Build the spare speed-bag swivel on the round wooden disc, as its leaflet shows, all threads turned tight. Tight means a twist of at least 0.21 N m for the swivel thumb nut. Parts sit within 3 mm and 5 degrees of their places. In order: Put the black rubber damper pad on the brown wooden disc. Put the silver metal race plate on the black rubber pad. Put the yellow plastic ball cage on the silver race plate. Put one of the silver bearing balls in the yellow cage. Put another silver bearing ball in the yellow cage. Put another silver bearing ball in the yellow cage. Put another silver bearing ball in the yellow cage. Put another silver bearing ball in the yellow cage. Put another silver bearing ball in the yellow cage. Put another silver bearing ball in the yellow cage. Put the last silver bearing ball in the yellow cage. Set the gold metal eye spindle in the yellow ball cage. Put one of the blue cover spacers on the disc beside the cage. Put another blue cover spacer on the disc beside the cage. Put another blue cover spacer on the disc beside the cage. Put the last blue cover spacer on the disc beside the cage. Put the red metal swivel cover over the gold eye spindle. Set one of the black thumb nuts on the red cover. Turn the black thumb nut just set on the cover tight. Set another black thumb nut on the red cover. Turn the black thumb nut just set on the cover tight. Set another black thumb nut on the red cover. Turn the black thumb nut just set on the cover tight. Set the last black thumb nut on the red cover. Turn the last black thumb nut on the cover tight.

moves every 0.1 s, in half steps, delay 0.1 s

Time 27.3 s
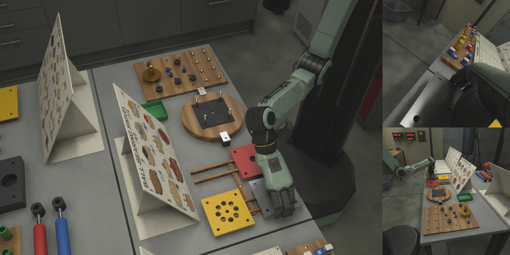C548 R559756413503600501529500404115t522488647i527632645m505629646r483630644e599711505

R473430552500526500500
R468458565500534500500
R466478570501536498500
R464488570501536498500t496532503i500477506
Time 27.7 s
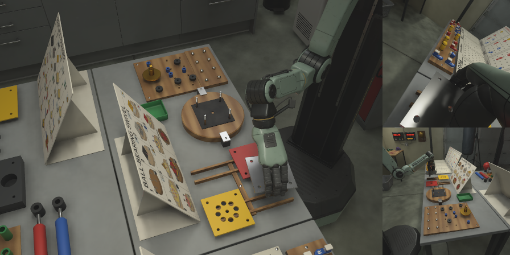C548 R553743425503600500508499400115t521488647i527632645m505629646r483630644e602715513

R464494570502536501500
R464496570502536501500
R464496570502536501500
R464496570501534503500
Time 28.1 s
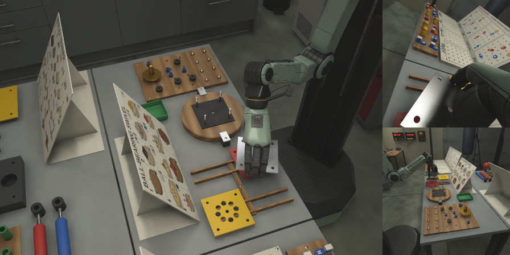C548 R545742441504600499480500402115t520488647i527632645m505629646r484630644e607718522

R465496572501534503500
R466496570500536500500
R464496570500536500500t496531503i500477506m501492502r501492502
R464496570502536501500
